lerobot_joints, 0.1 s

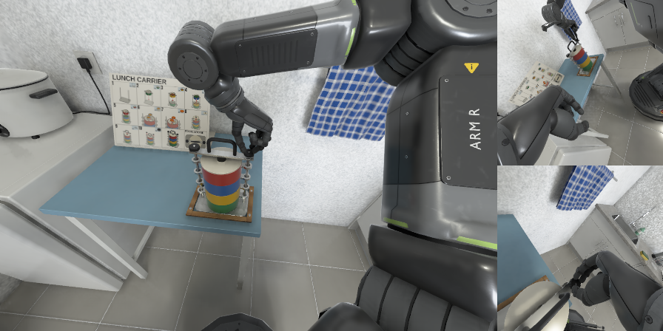R joints 150 30 -126 104 116 -111 155, 424 -238 1038, 1 0 -100, -19 -98 0, 11, tips 15 33 124, 24 59 125, 6 60 125, -10 40 65, -22 39 60. L joints 134 74 -91 94 132 -96 -41, 393 338 1102, 0 -1 -100, -25 97 -1, 5, tips 15 -32 124, 15 -62 126, 6 -43 74, -10 -40 66, -22 -39 59. Torso joints 192. Base. Head -31 35. Camera 142 -44 1282, 61 -43 -67, -52 -85 8
{"right_j1.pos": 149.9, "right_j2.pos": 29.7, "right_j3.pos": -125.8, "right_j4.pos": 104.2, "right_j5.pos": 115.8, "right_j6.pos": -110.9, "right_j7.pos": 155.3, "right_grip.pos": 12, "right_thumb_x.pos": 15.3, "right_thumb_y.pos": 33.3, "right_thumb_z.pos": 123.9, "right_index_x.pos": 23.6, "right_index_y.pos": 59.1, "right_index_z.pos": 124.7, "right_middle_x.pos": 6.3, "right_middle_y.pos": 60.4, "right_middle_z.pos": 124.7, "right_ring_x.pos": -9.5, "right_ring_y.pos": 40.0, "right_ring_z.pos": 65.5, "right_little_x.pos": -21.5, "right_little_y.pos": 39.1, "right_little_z.pos": 59.8, "left_j1.pos": 134.5, "left_j2.pos": 73.5, "left_j3.pos": -90.7, "left_j4.pos": 94.4, "left_j5.pos": 132.3, "left_j6.pos": -95.9, "left_j7.pos": -40.6, "left_grip.pos": 6, "left_thumb_x.pos": 15.4, "left_thumb_y.pos": -32.2, "left_thumb_z.pos": 124.4, "left_index_x.pos": 15.3, "left_index_y.pos": -61.7, "left_index_z.pos": 125.8, "left_middle_x.pos": 6.3, "left_middle_y.pos": -43.4, "left_middle_z.pos": 74.5, "left_ring_x.pos": -9.7, "left_ring_y.pos": -40.2, "left_ring_z.pos": 65.9, "left_little_x.pos": -21.5, "left_little_y.pos": -39.4, "left_little_z.pos": 59.5, "t1.pos": 191.8, "forward.pos": 0.0, "left.pos": 0.0, "turn_left.pos": 0.0, "pan.pos": -31.4, "tilt.pos": 34.6}

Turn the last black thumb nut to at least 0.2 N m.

{"right_j1.pos": 149.8, "right_j2.pos": 25.9, "right_j3.pos": -131.5, "right_j4.pos": 97.8, "right_j5.pos": 125.4, "right_j6.pos": -111.2, "right_j7.pos": 166.2, "right_grip.pos": 14, "right_thumb_x.pos": 15.4, "right_thumb_y.pos": 33.2, "right_thumb_z.pos": 123.9, "right_index_x.pos": 23.8, "right_index_y.pos": 62.9, "right_index_z.pos": 126.7, "right_middle_x.pos": 7.0, "right_middle_y.pos": 60.9, "right_middle_z.pos": 125.5, "right_ring_x.pos": -9.6, "right_ring_y.pos": 40.0, "right_ring_z.pos": 65.1, "right_little_x.pos": -21.2, "right_little_y.pos": 39.1, "right_little_z.pos": 59.0, "left_j1.pos": 134.6, "left_j2.pos": 73.4, "left_j3.pos": -90.6, "left_j4.pos": 94.3, "left_j5.pos": 132.4, "left_j6.pos": -95.9, "left_j7.pos": -40.4, "left_grip.pos": 6, "left_thumb_x.pos": 15.2, "left_thumb_y.pos": -31.7, "left_thumb_z.pos": 124.5, "left_index_x.pos": 15.3, "left_index_y.pos": -61.6, "left_index_z.pos": 125.8, "left_middle_x.pos": 6.1, "left_middle_y.pos": -43.5, "left_middle_z.pos": 74.4, "left_ring_x.pos": -9.8, "left_ring_y.pos": -40.2, "left_ring_z.pos": 66.6, "left_little_x.pos": -21.2, "left_little_y.pos": -38.7, "left_little_z.pos": 59.7, "t1.pos": 191.3, "forward.pos": 0.1, "left.pos": 0.0, "turn_left.pos": 0.0, "pan.pos": -31.4, "tilt.pos": 34.6}
